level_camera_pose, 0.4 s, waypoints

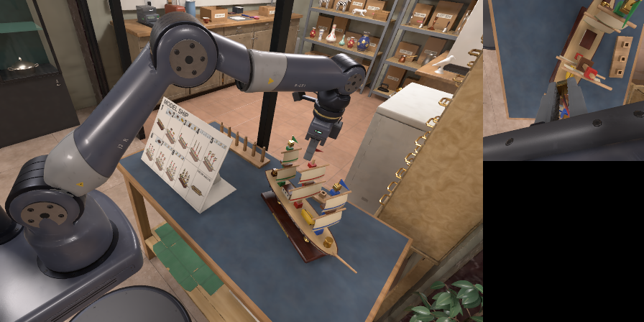R 217 399 557, -6 100 8, 43 -4 90, 15. Base. Camera 1506, 5 62 78, 100 -8 0
R554600389494600508543496590015 B500500500

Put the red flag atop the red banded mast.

R562602394493599514584498554000
